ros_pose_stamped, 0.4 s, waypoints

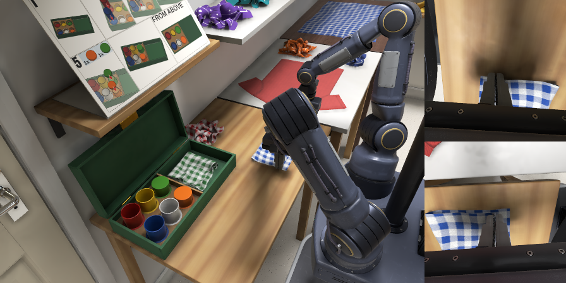R 339 -292 23, 0 0 -100, -100 -1 0, 2. L 338 -32 23, -1 0 -100, 100 1 -1, 2. Base. Camera 93 744 802, 42 -65 -64, -87 -49 -8
right_pose: {position: {x: 0.3388, y: -0.2920, z: 0.0226}, orientation: {x: 0.709, y: -0.705, z: 0.001, w: 0.002}}
right_gripper: {position: 0.0022}
left_pose: {position: {x: 0.3380, y: -0.0316, z: 0.0226}, orientation: {x: -0.705, y: -0.709, z: 0.002, w: 0.004}}
left_gripper: {position: 0.0020}
base: {forward: 0.0000, left: 0.0000, turn_left: 0.000}

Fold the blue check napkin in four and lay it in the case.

right_pose: {position: {x: 0.3392, y: -0.2925, z: 0.0231}, orientation: {x: 0.710, y: -0.705, z: 0.002, w: -0.002}}
right_gripper: {position: 0.0302}
left_pose: {position: {x: 0.3381, y: -0.0318, z: 0.0228}, orientation: {x: -0.705, y: -0.709, z: 0.000, w: -0.001}}
left_gripper: {position: 0.0300}
base: {forward: 0.0000, left: -0.0001, turn_left: 0.000}
